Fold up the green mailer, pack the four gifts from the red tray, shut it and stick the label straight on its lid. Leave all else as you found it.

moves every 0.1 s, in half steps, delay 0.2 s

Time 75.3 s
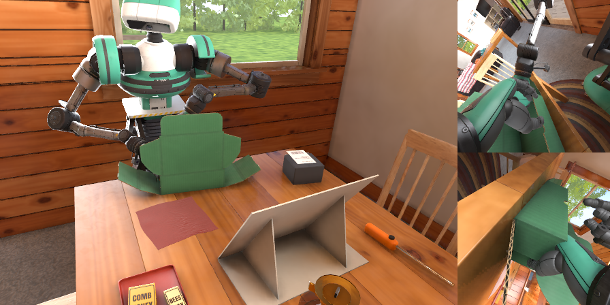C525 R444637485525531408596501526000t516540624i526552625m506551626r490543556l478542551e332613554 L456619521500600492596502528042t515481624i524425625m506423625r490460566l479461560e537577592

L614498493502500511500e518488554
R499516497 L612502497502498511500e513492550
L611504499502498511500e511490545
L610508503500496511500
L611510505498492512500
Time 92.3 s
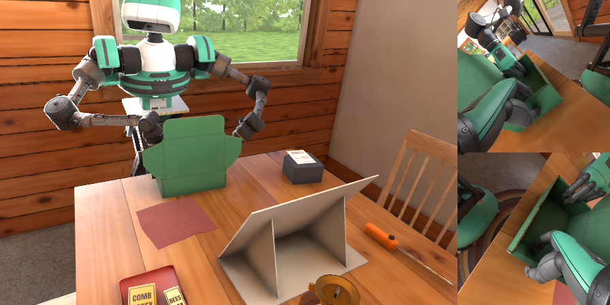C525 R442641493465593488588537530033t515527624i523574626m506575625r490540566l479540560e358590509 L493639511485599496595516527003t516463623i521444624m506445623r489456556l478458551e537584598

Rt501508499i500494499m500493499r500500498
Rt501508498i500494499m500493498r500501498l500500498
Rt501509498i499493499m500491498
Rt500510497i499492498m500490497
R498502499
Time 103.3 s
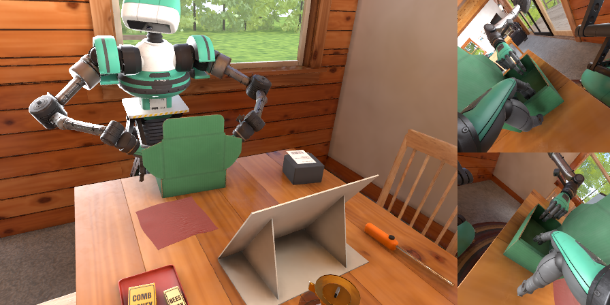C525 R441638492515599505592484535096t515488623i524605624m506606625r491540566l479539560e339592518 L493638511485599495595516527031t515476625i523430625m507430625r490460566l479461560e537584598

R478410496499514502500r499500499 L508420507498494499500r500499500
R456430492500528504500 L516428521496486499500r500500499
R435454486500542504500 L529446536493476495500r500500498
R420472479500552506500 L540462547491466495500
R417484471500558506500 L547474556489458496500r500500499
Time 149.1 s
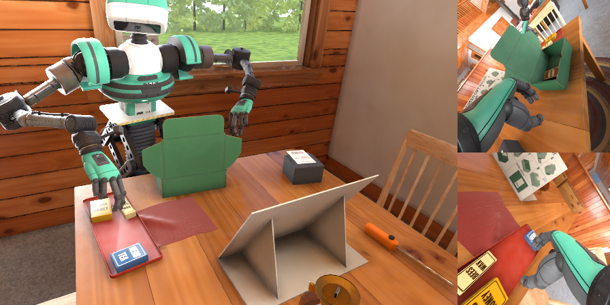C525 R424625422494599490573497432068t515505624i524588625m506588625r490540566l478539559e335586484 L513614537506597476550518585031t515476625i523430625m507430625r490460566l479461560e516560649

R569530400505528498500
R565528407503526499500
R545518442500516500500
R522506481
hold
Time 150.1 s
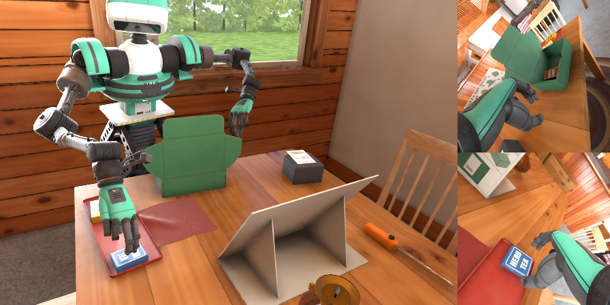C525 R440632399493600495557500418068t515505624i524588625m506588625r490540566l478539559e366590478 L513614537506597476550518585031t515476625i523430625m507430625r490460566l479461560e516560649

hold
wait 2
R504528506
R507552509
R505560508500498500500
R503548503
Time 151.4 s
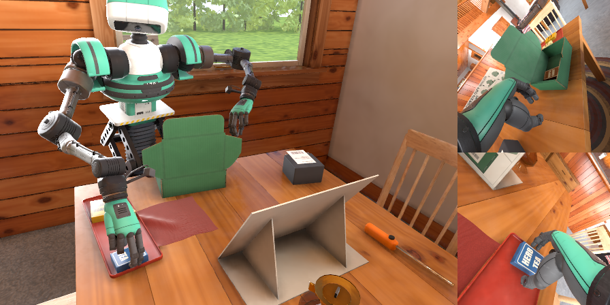C525 R441643401493600495557500418068t515505624i524588625m506588625r490540566l478539559e368594480 L513614537506597476550518585031t515476625i523430625m507430625r490460566l479461560e516560649

hold
R498500499
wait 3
Rt500505500i500494500m500495500
hold
Rt500505500i500494500m500495500
Rt500505500i500495500m500495500
Rt500505500i500495500m500495500
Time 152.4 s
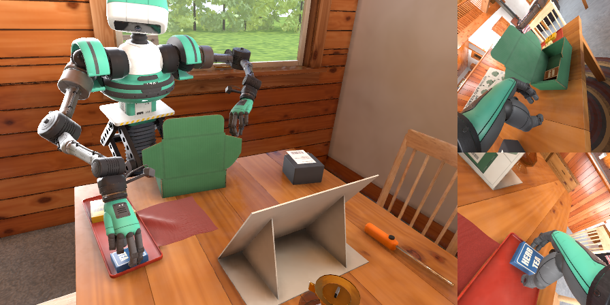C525 R441643400493600495557500418059t515509624i524583625m506584625r490540566l478539559e367594480 L513614537506597476550518585031t515476625i523430625m507430625r490460566l479461560e516560649

Rt500504500i500495500m500495500
Rt499500500i500500501m499500500
Rt500505500i500499500m500499500r500500499
Rt501510499i500497499m500497499r500500497l501501498
Rt501512499i500495499m500495499
Rr500500497l501501497
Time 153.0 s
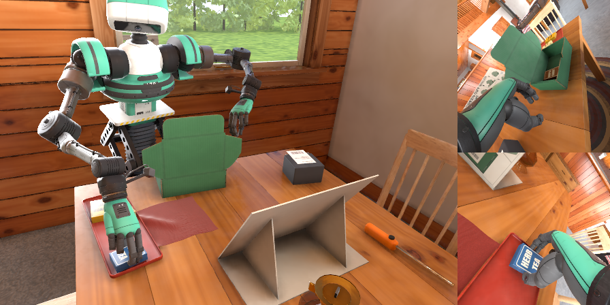C525 R441643400493600495557500418052t515513624i524579625m506580625r490540565l479539559e367594480 L513614537506597476550518585031t515476625i523430625m507430625r490460566l479461560e516560649

Rt501512499i499493500m500493499r500500497
Rl500500498
Rr500500497l500500498
Rl500500498
Rr500500497l500501498
R501484503
R501454503r499501498l500501498
R496434511500498500500
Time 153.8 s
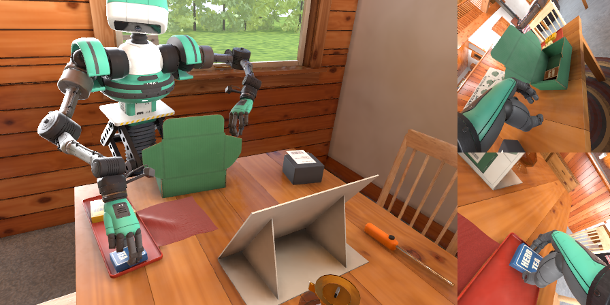C525 R441643401493600495557500418050t515514624i523578626m506578625r491540559l479541553e367594480 L513614537506597476550518585031t515476625i523430625m507430625r490460566l479461560e516560649

R483434528500492500500
R465448553500482500500r500501499l500501499
R445464578502474501500e395486512
R434474597502468501500e377476520
R429478604502466501500t500512499r500502499e372460527
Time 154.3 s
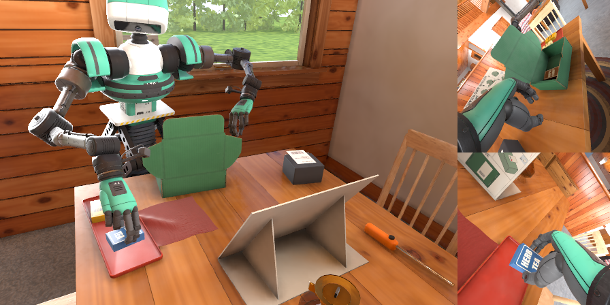C525 R436628408494600494564499423050t515514624i523578626m506578625r490541557l478542551e353591480 L513614537506597476550518585031t515476625i523430625m507430625r490460566l479461560e516560649

R430480608504464501500
R432480609506464502500
R442484611509462503500
R454488613513460505500
R469492617521458508500
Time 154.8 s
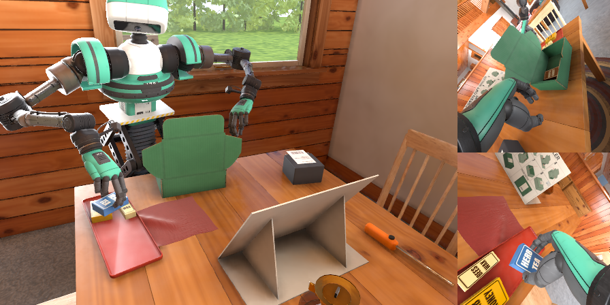C525 R418621434495600493584500446050t515514624i523578626m506578625r490543556l478542551e322573488 L513614537506597476550518585031t515476625i523430625m507430625r490460566l479461560e516560649

R484494618528456510500
R499498617532456512500
R515502614531456514500
R533504606524458509500
R552504594516462504500
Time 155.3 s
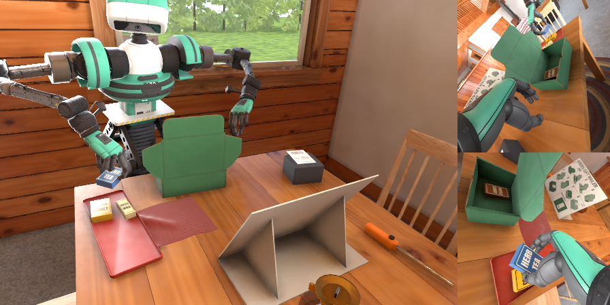C525 R413619465487599509597514482050t515514625i523578626m506578625r490543556l478542551e317562490 L513614537506597476550518585031t515476625i523430625m507430625r490460566l479461560e516560649

R572504580505464498500
R591502566495468490500
R604504554489472483500
R612504548482474478500
R618504544479474477500
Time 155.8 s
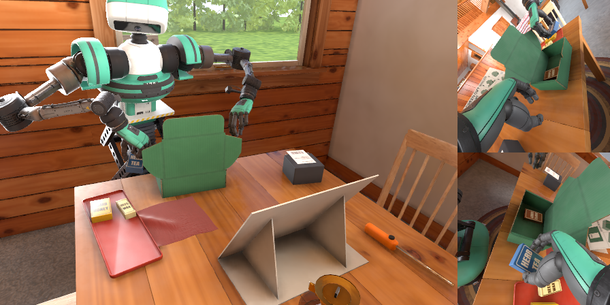C525 R431619486485598510598514516050t515514625i523578626m506578625r490543556l478542551e336589486 L513614537506597477550518585031t515476625i523430625m507430625r490460566l479461560e516560649

R619504542479474475500
R593504532484480479500
R547504517492490488500
hold
hold
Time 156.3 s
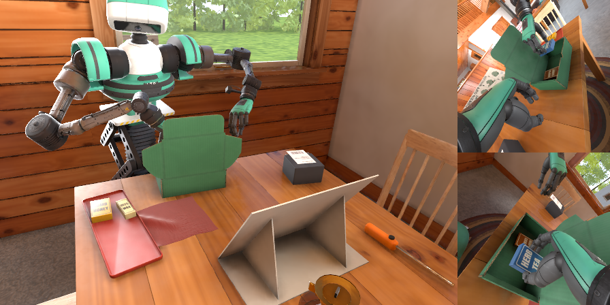C525 R459620496502600493594501535050t515514625i523578626m506578625r490543556l478542551e357599485 L513614537506597477550518585031t515476625i523430625m507430625r490460566l479461560e516560649

hold
hold
R501540492
R500576483
R499594487
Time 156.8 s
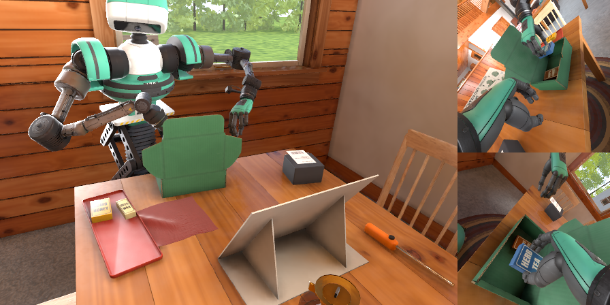C525 R459620496503600492594500535050t515514625i523578626m506578625r490543556l478542551e356600485 L513614537506597476550518585031t515476625i523430625m507430625r490460566l479461560e516560649

R500588496
R500572500
R500552500
R500528500
hold
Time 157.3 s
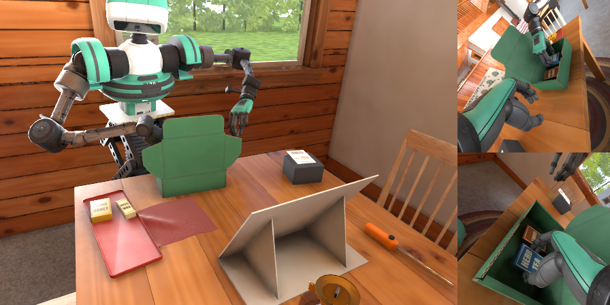C525 R459641494503600492594500535050t515514625i523578626m506578625r490543556l478542551e352604490 L513614537506597476550518585031t515476625i523430625m507430625r490460566l479461560e516560649

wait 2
Rt501506500i500497500m500498500
Rt500501500i500500501m500500501
Rt500499500i500501500m500501500
Rt500499500i500502500m500502500
Rt500498500i500502499m500502499
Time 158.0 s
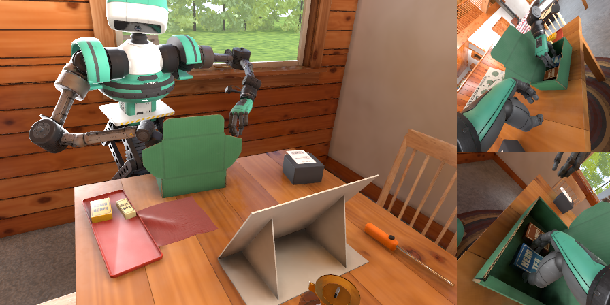C525 R459643494503600492594500535052t515512625i524579626m506579626r490543556l478542551e352604490 L513614537506597476550518585031t515476625i523430625m507430625r490460566l479461560e516560649

Rt500498500i500503500m500503500
Rt500494500i500507500m500507500r500498504l501498502
Rt500495500l500499503
Rt500497500r500498507l501498505
Rl500499503
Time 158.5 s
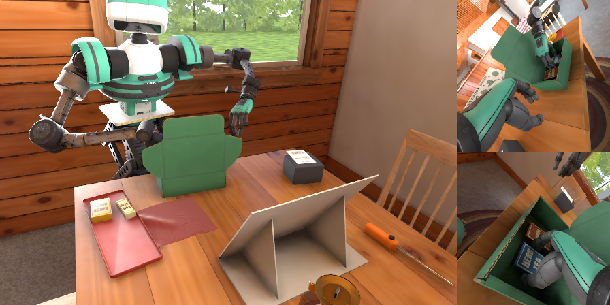C525 R459643494503600492594500535064t515507625i524586626m506586625r490541559l478541553e352604490 L513614537506597476550518585031t515476625i523430625m507430625r490460566l479461560e516560649

hold
Rr500500502l500500502
R499482502r500500502
R499448504r500500502
R495422502r500500502l500500502
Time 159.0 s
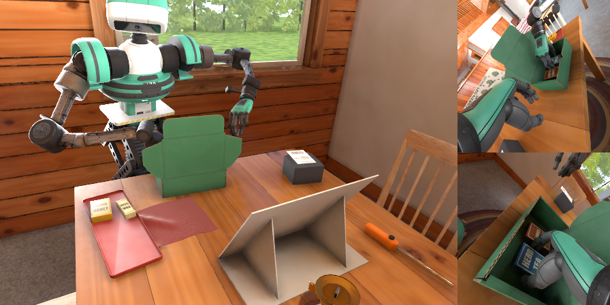C525 R459642494503600492594500535066t515506625i524587626m506587625r490540564l478540557e352604490 L513614537506597476550518585031t515476625i523430625m507430625r490460566l479461560e516560649

R491416501
R480428497502498501500
R462442492503496503500l501499501
R438458483505494504500
R417476476507492505500
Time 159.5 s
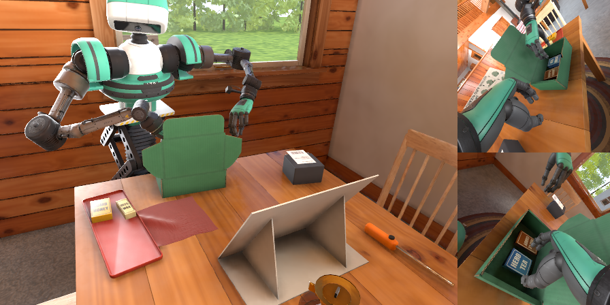C525 R454623494503600493593500536066t515506625i524587626m506587625r490540566l478540559e351598485 L513614537506597476550518585031t515476625i523430625m507430625r490460566l479461560e516560649

R400490471508490507500
R389498467510488508500
R392502462510488508500
R403508455509488505500
R425516444505488504500
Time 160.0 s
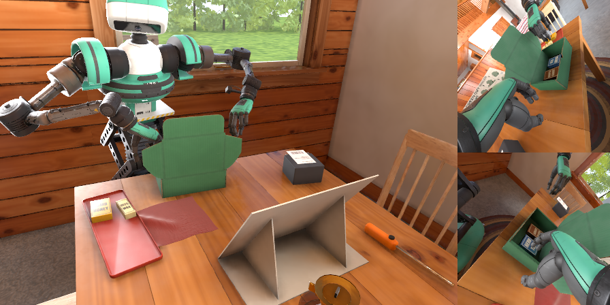C525 R429619486499600500590501544066t515506625i524587626m506587625r490540566l479539560e328583487 L513614537506597476550518585031t515476625i523430625m507430625r490460566l479461560e516560649

R449522432500488500500
R476530416496488499500
R500538404493488495500
R517544397490488492500
R525548394488490491500
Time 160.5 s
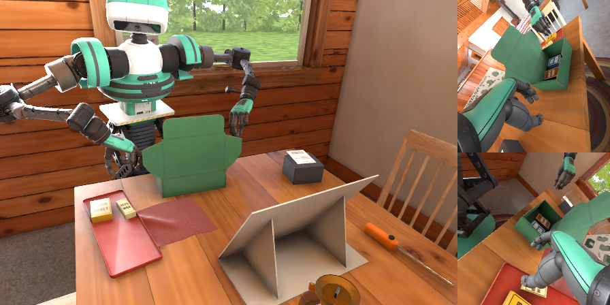C525 R418624467500600499585500553066t515506625i524587626m506587625r490540566l479539560e325580488 L513614537506597476550518585031t515476625i523430625m507430625r490460566l479461560e516560649

R523538417489492494500
R513520458
R504506489
hold
hold
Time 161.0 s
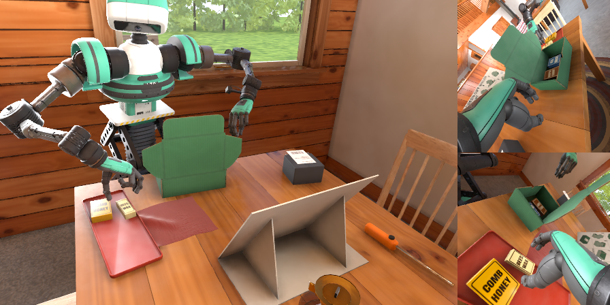C525 R422632451505600494581500558066t515506625i524587626m506587625r490540566l479539560e335588485 L513614537506597477550518585031t515476625i523430625m507430625r490460566l479461560e516560649

R502514501t500504500i500497500m500495500
R503524499
R503532499i500496500m500495500
R503536499t500503500i500496500m500495500
R502544501t500504500i500496500
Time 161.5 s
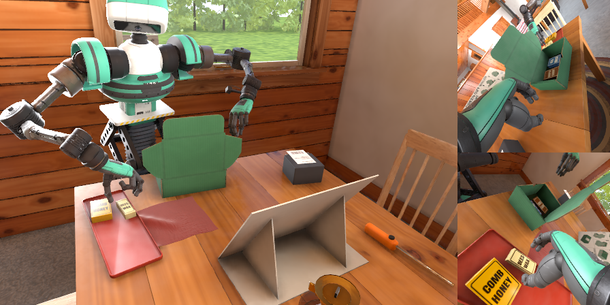C525 R423635450505600493581500558059t515509625i523584626m506583625r490540566l479539560e336590486 L513614537506597476550518585031t515476625i523430625m507430625r490460566l479461560e516560649

R502544501i500496500
R500530500t500500499i500500499
Rt500504499i500497499m500497499r500500499l500500499
Rt501509499i500495499m500495499r500500497l500500497
Rt501511499i500494500m500495499
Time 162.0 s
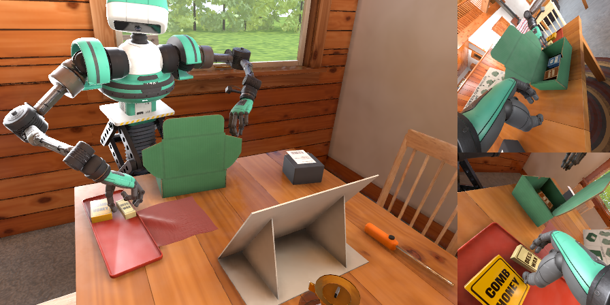C525 R423643450505600493581500558051t515513624i523579625m506578625r490540566l479539560e337592487 L513614537506597476550518585031t515476625i523430625m507430625r490460566l479461560e516560649

Rt500501501i500499501m500499501r500500501l500500501
Rt499502501i500496501m500497501
Rt499502501i500496500m500496501
Rt500504500i500494500m500495500
Rt500505500i500494500m500495500
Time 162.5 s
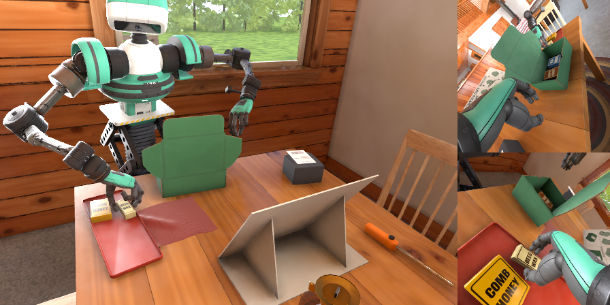C525 R423643451505600493581500558036t515521625i523572626m506572625r490540566l479539559e337592487 L513614537506597476550518585031t515476625i523430625m507430625r490460566l479461560e516560649

Rt500505500i500495500m500494500
Rt500501500i500499500m500499500
Rt501506499i500498499m500498499r500500499l500500499
Rt501511498i500496499m500497498r500500497l500500497
Rt501513497i499495499m500495498l501500497
Ri499494499r500500497
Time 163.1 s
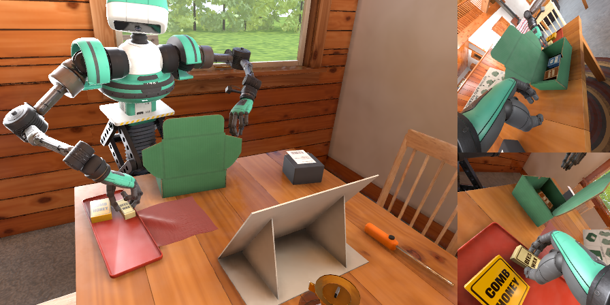C525 R423643451505600493581500558031t515523625i524569626m506569626r490540565l479539558e337592487 L513614537506597476550518585031t515476625i523430625m507430625r490460566l479461560e516560649

Rt501512497i499492498m500493498r500500497l501501497
hold
Rr500500497
Rr500500497l500500498
hold
R499496502t501513497i499494499m499494498r499501497l500501498
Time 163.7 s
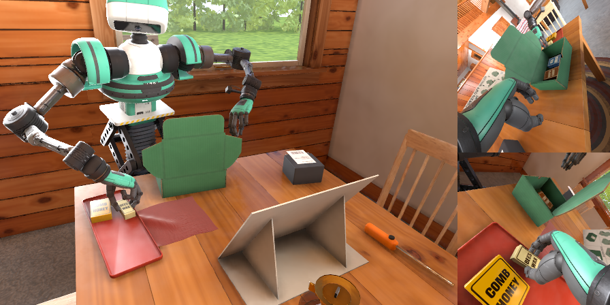C525 R423643451505600493581500558030t515524624i524568625m507568625r491540560l479540554e337592487 L513614537506597476550518585031t515476625i523430625m507430625r490460566l479461560e516560649

R499470502
R498442506e485472490
R492430521502502501500i499493498r500501499l500501499
R488436543505504504500
R480448571508508507500
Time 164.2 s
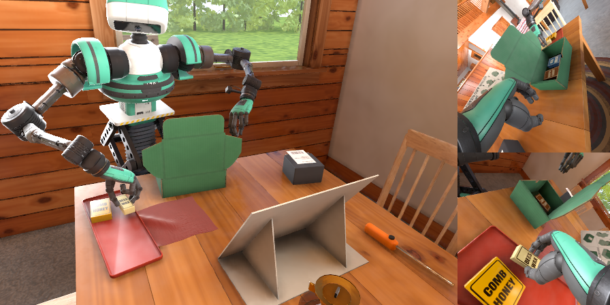C525 R423635451505600493581500558030t515524624i524568626m506568625r490541557l479541552e334588486 L513614537506597477550518585031t515476625i523430625m507430625r490460566l479461560e516560649

R474456593510510508500r500502499
R481464604510510508500
R495470600511510506500
R523480588507512505500
R550486572502512501500
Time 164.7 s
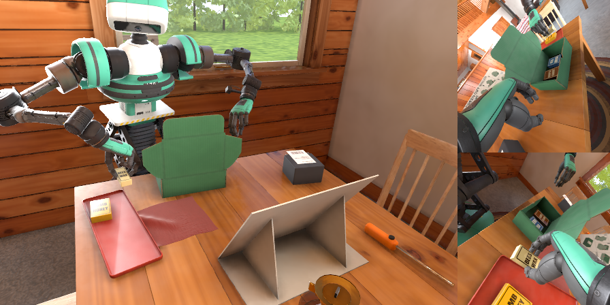C525 R418622472498600499586502552029t515524624i523568625m506568625r490543556l478542551e322575489 L513614537506597476550518585031t515476625i523430625m507430625r490460566l479461560e516560649

R579494557497512497500
R598500547496512494500
R612502542492512493500
R618502540490512492500
R620504538490512492500
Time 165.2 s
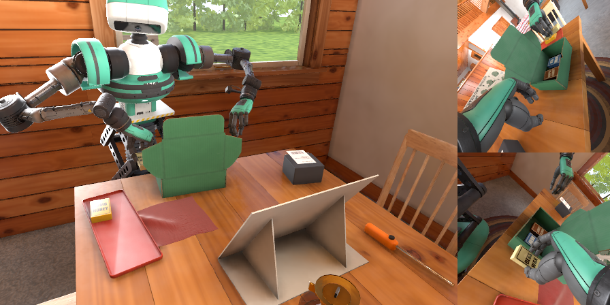C525 R435619489499600499591502542029t515524624i523568625m506568625r490543556l478542551e337590486 L513614537506597477550518585031t515476625i523430625m507430625r490460566l479461560e516560649

R613504536492512493500
R571504522
R527502508497502497500
hold
hold
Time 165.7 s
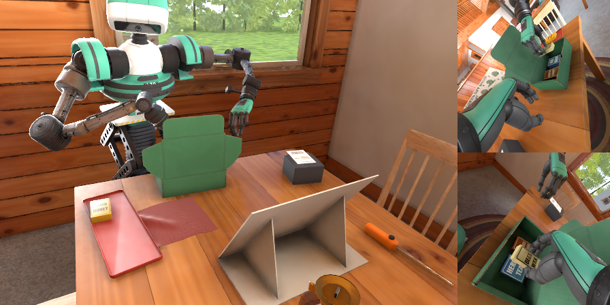C525 R461620497502600493594501535029t515524624i523568625m506568625r490543556l478542551e358599484 L513614537506597477550518585031t515476625i523430625m507430625r490460566l479461560e516560649

hold
hold
R503534493
R505564487
R503576491
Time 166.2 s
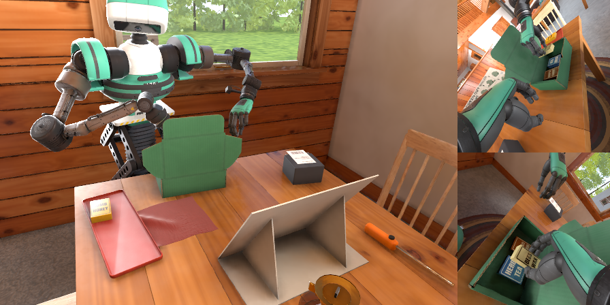C525 R461620497503600492594500535029t515524624i523568625m506568625r490543556l478542551e358600485 L513614537506597476550518585031t515476625i523430625m507430625r490460566l479461560e516560649

R501568496
R500554500
R500538500
R500520500
hold
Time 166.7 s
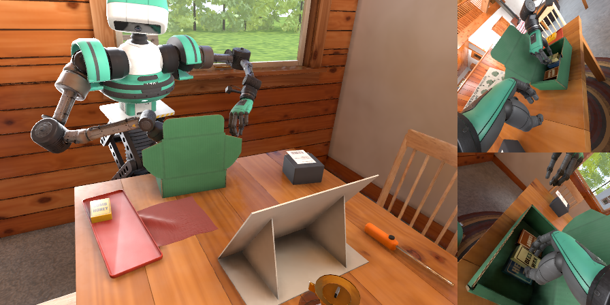C525 R461636495503600492594500535029t515524624i523568625m506568625r490543556l478542551e355603488 L513614537506597476550518585031t515476625i523430625m507430625r490460566l479461560e516560649

hold
Rt500509498i500495499m500495499
Rt500503500i500498500m500498500
Rt500499500i500501500m500501500
Rt500499500i500501500m500501500
Rt500498500i500502500m500502500
Rt500498500i500502500m500502500
Rt500495500i500506500m500506500r500499501l500499501
Rt500490500i500511500m500511500r500499502
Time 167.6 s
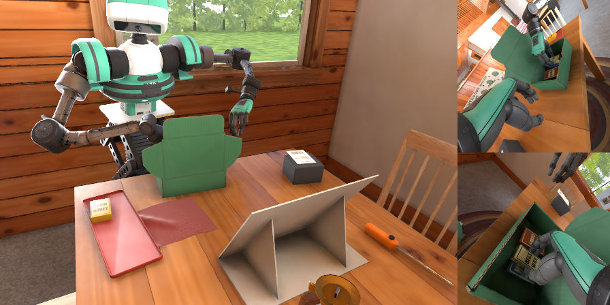C525 R461638495503600492594500535035t515521625i524571626m506571626r490543556l478542551e355604489 L513614537506597476550518585031t515476625i523430625m507430625r490460566l479461560e516560649

Rt500486500i500515500m500515500r500498506l500498505
Rt500485500i500515500m500515500r500499504l500499504
Rr500499507l501498504
Rr500499505l501499504
Rr500499503
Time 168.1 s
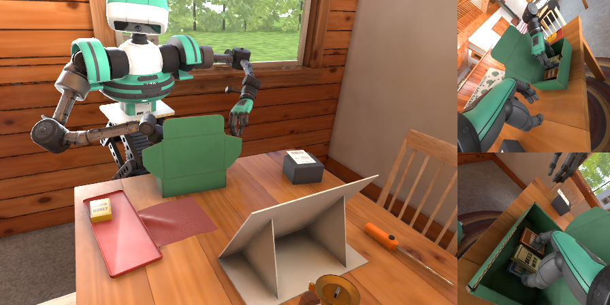C525 R461638495503600492594500535071t515504625i524590626m506590626r490541562l478539556e355604489 L513614537506597476550518585031t515476625i523430625m507430625r490460566l479461560e516560649

Rr500500502
hold
Rl500500501
R499496502
R499468504
R497436503
R487424500
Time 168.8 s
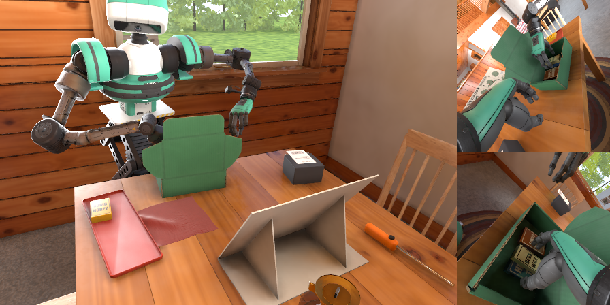C525 R461637495503600492594500535074t515502625i524591626m506591626r490541566l479539560e355603488 L513614537506597476550518585031t515476625i523430625m507430625r490460566l479461560e516560649

R474430497503500503500
R449450487505500504500
R427470479508498507500
R404488471510498508500
R393496466512498509500
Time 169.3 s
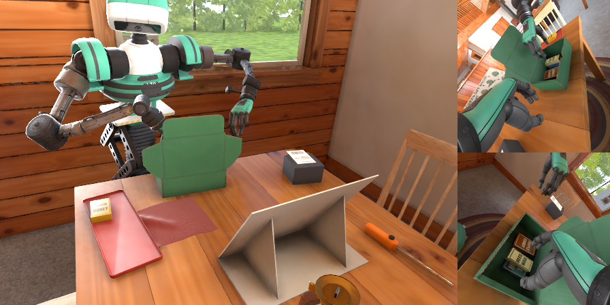C525 R454620494502600494594501535074t515502625i524591626m506591626r490541566l479539560e349596484 L513614537506597476550518585031t515476625i523430625m507430625r490460566l479461560e516560649

R388502463512498509500
R389506461511498511500
R400510454508498507500
R410514443505498504500
R425520432500496500500
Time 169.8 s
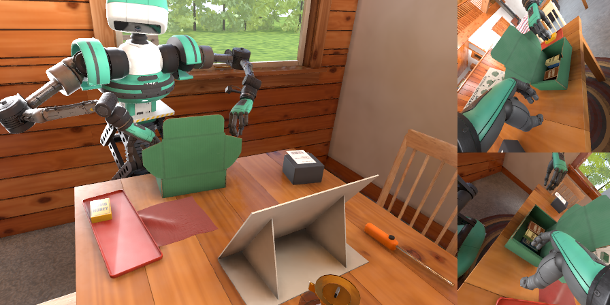C525 R426619485495600503593504536074t515502625i524591626m506591626r490541566l479539560e323577488 L513614537506597476550518585031t515476625i523430625m507430625r490460566l479461560e516560649

R438528421496496499500
R451534407491498495500
R461540398488498491500
R467542394485498490500
R471540402486498491500
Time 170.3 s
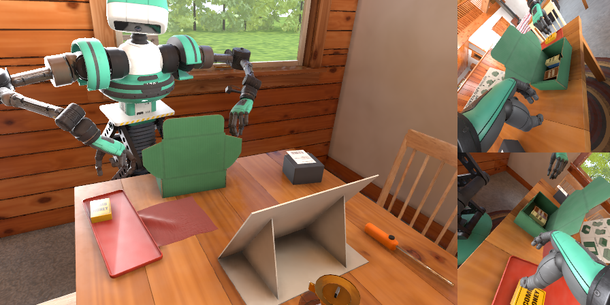C525 R409625464498600500592502538074t515502625i524591626m506591626r490541566l479539560e317564490 L513614537506597476550518585031t515476625i523430625m507430625r490460566l479461560e516560649

R481526437491500495500
R494512476
R501504498497500501500
R501502503
R499506502
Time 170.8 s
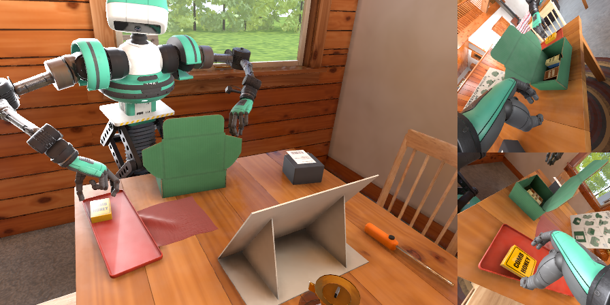C525 R404632447503600493592500539074t515502625i524591626m506591626r490541566l479539560e318571491 L513614537506597477550518585031t515476625i523430625m507430625r490460566l479461560e516560649

R500528500500502500500
R501550498
R501558498500502500500
R501548498
R500528500
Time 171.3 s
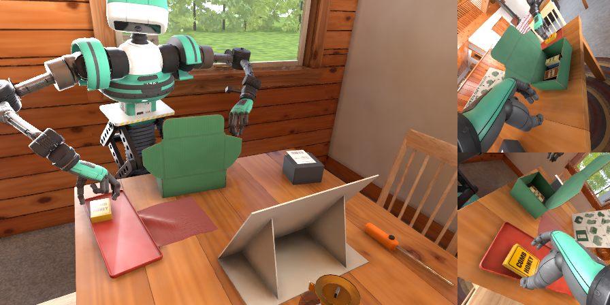C525 R404638447503600493593500538074t515502625i524591626m506591626r490541566l479539560e319576491 L513614537506597476550518585031t515476625i523430625m507430625r490460566l479461560e516560649

R500510500
hold
hold
Rt500504500i500496500m500495500
hold
Ri500496500
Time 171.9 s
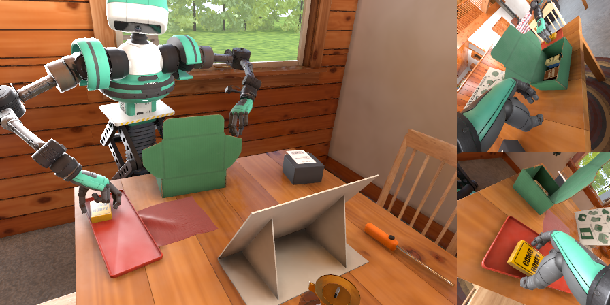C525 R404643447503600492593500537073t515503625i524590626m506590626r490541566l479539560e320578492 L513614537506597476550518585031t515476625i523430625m507430625r490460566l479461560e516560649

Rt500504500i500496500m500495500
Ri500496500m500495500
Rt500504500i500496500m500495500
Rt500504500i500496500m500499500
Ri500495500
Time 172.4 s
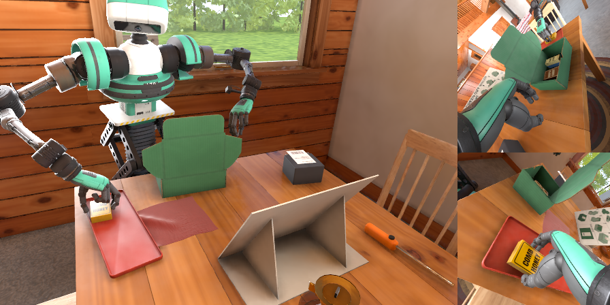C525 R404643447503600492593500537060t515508625i524583626m506582626r490541566l479539560e320578492 L513614537506597476550518585031t515476625i523430625m507430625r490460566l479461560e516560649

Rt500504500i500495500
Rt500501500i500499500m500498499
Rt501506500i500498500m500496499r500500498l500501499
Rt501510499i499496499m500494498r500500497l501500497
Rt501511499i499495499m500494499l501501497
Rt501512499i499494499m500493499r500500497
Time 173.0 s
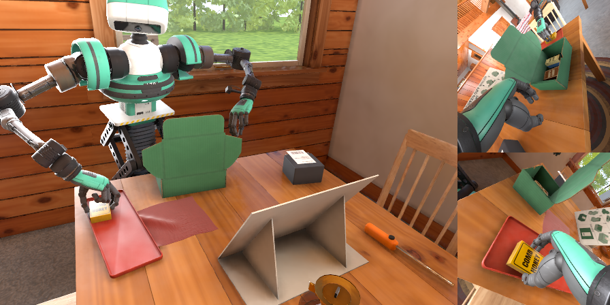C525 R404643447503600492593500537055t515511625i524581626m506581625r490541565l478539559e320578492 L513614537506597476550518585031t515476625i523430625m507430625r490460566l479461560e516560649

Ri500493499r500500497l501500497
Rl500500498
Ri500494500r500500497l500500498
Rt500512499l500500498
Rr500500497l500501498
hold
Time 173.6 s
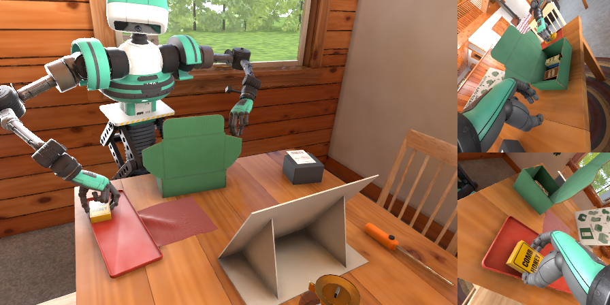C525 R404643447503600492593500537053t515512625i524580625m506580625r491540559l479540553e320578492 L513614537506597476550518585031t515476625i523430625m507430625r490460566l479461560e516560649

R499486502
R499456504r499501498l500501499e489458494
R502436511
R507434526504500501500
R515446552507500505500r500502499l500501499
R523454577510502508500
